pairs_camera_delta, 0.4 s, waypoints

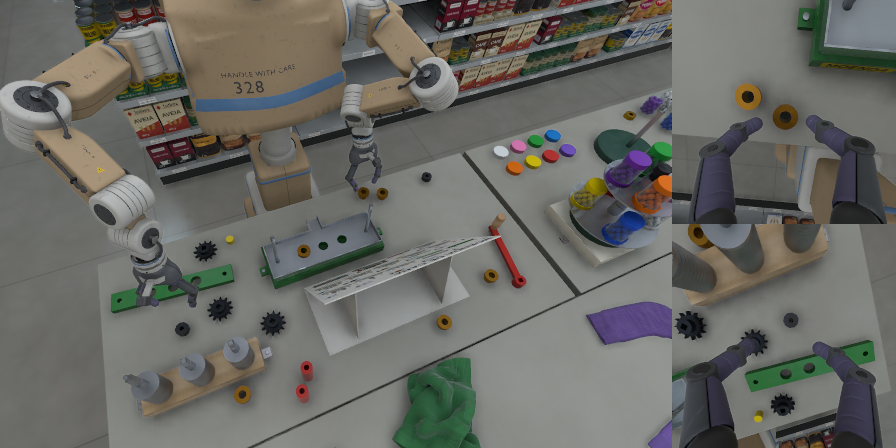R -375 180 818, -4 70 72, -100 -3 -3, 68, tips 0 -43 146, 0 42 147. L 93 -129 1133, 10 71 69, -87 41 -29, 51, tips 0 34 146, 0 -33 147. Base. Camera 944, 3 -54 -84

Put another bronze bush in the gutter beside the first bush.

R: position x=+0 y=+0 z=+0 grip=+1 thumb thumb_x=+0 thumb_y=+0 thumb_z=+0 index index_x=+0 index_y=+0 index_z=+0 | L: position x=-2 y=+7 z=+9 rotation rx=+0.4 ry=-4.1 rz=-6.4 grip=+1 thumb thumb_x=+0 thumb_y=+0 thumb_z=+0 index index_x=+0 index_y=+0 index_z=+0
